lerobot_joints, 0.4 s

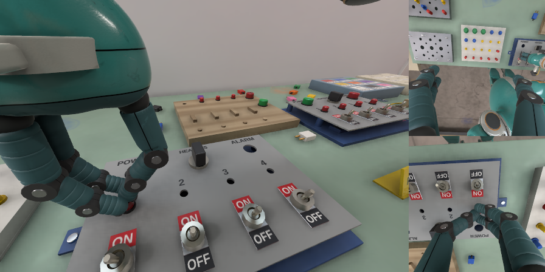R joints 87 29 -68 119 82 -96 17, 302 21 63, 0 0 -100, 1 100 0, 0, tips 0 -4 145, 12 4 146, -12 4 146. L joints 15 138 24 103 -37 99 -59, 306 315 391, 0 0 -100, 0 -100 0, 126, tips 0 75 145, 12 -74 147, -12 -74 147. Torso joints 472. Base. Head -18 33. Camera 193 -27 183, 80 -26 -55, -30 -95 0
{"right_j1.pos": 87.4, "right_j2.pos": 28.5, "right_j3.pos": -68.5, "right_j4.pos": 118.7, "right_j5.pos": 81.9, "right_j6.pos": -96.2, "right_j7.pos": 16.8, "right_grip.pos": 0, "right_thumb_x.pos": 0.0, "right_thumb_y.pos": -3.7, "right_thumb_z.pos": 144.6, "right_index_x.pos": 11.5, "right_index_y.pos": 3.7, "right_index_z.pos": 146.0, "right_middle_x.pos": -11.5, "right_middle_y.pos": 3.7, "right_middle_z.pos": 145.6, "left_j1.pos": 15.4, "left_j2.pos": 137.7, "left_j3.pos": 24.2, "left_j4.pos": 103.0, "left_j5.pos": -36.9, "left_j6.pos": 99.1, "left_j7.pos": -58.7, "left_grip.pos": 100, "left_thumb_x.pos": 0.0, "left_thumb_y.pos": 75.1, "left_thumb_z.pos": 145.4, "left_index_x.pos": 11.5, "left_index_y.pos": -74.1, "left_index_z.pos": 146.5, "left_middle_x.pos": -11.5, "left_middle_y.pos": -74.1, "left_middle_z.pos": 146.5, "t1.pos": 471.9, "forward.pos": 0.0, "left.pos": 0.0, "turn_left.pos": 0.0, "pan.pos": -17.7, "tilt.pos": 33.0}

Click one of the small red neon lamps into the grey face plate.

{"right_j1.pos": 86.3, "right_j2.pos": 28.2, "right_j3.pos": -69.7, "right_j4.pos": 118.2, "right_j5.pos": 80.1, "right_j6.pos": -95.4, "right_j7.pos": 16.2, "right_grip.pos": 0, "right_thumb_x.pos": 0.0, "right_thumb_y.pos": 2.2, "right_thumb_z.pos": 141.4, "right_index_x.pos": 11.5, "right_index_y.pos": -1.5, "right_index_z.pos": 143.6, "right_middle_x.pos": -11.5, "right_middle_y.pos": -1.0, "right_middle_z.pos": 143.7, "left_j1.pos": 15.2, "left_j2.pos": 137.7, "left_j3.pos": 24.2, "left_j4.pos": 102.8, "left_j5.pos": -37.0, "left_j6.pos": 99.1, "left_j7.pos": -58.9, "left_grip.pos": 100, "left_thumb_x.pos": 0.0, "left_thumb_y.pos": 75.1, "left_thumb_z.pos": 145.4, "left_index_x.pos": 11.5, "left_index_y.pos": -74.1, "left_index_z.pos": 146.5, "left_middle_x.pos": -11.5, "left_middle_y.pos": -74.1, "left_middle_z.pos": 146.5, "t1.pos": 471.7, "forward.pos": -0.1, "left.pos": 0.0, "turn_left.pos": 0.0, "pan.pos": -17.7, "tilt.pos": 32.9}
